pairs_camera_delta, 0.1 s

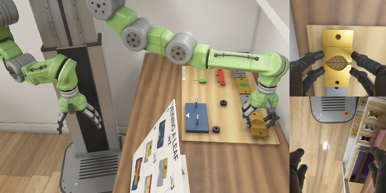R -247 110 978, 6 79 61, 99 -12 6, 126, tips 18 -74 147, 18 74 147, -18 74 147, -18 -74 147. L 434 97 989, 7 79 61, -99 -2 14, 50, tips 18 32 146, 18 -33 146, -18 -33 146, -18 32 146. Base. Camera 755, -7 -79 -61

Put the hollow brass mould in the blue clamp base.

R: position x=-1 y=+0 z=+0 rotation rx=-0.1 ry=+0.1 rz=-0.1 | L: position x=-14 y=-41 z=-27 rotation rx=+0.0 ry=+0.0 rz=-0.1 grip=-15 thumb thumb_x=+0 thumb_y=-23 thumb_z=-7 index index_x=+0 index_y=+34 index_z=-12 middle middle_x=+0 middle_y=+34 middle_z=-12 ring ring_x=+0 ring_y=-33 ring_z=-12 | base forward=+0 left=+0 turn_left=+0.0
